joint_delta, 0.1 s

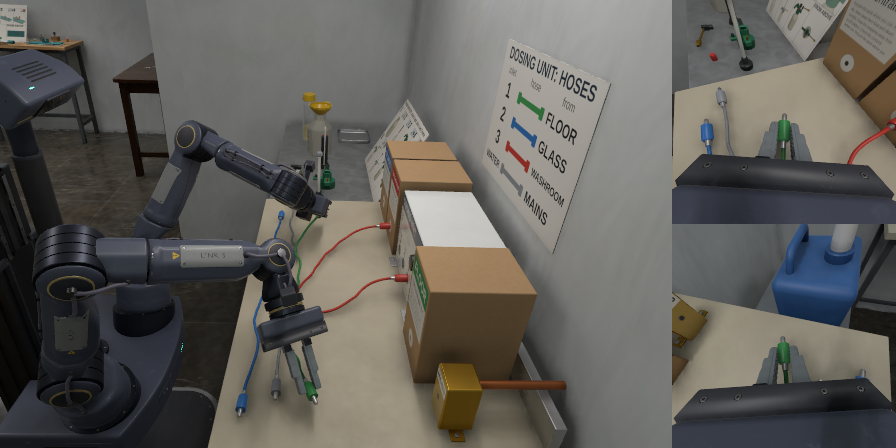R joints -17 20 0 91 -68 79 103, 522 -305 907, 32 -66 -68, -92 -38 -6, 16. L joints 7 26 36 88 -82 91 101, 539 298 910, 34 68 -65, 89 -45 0, 16. Torso joints 271. Base. Camera 528 -839 1537, 5 86 -50, 100 -3 4

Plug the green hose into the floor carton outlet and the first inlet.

R508461522512517434441484 L494487524507495465441484 B500500500
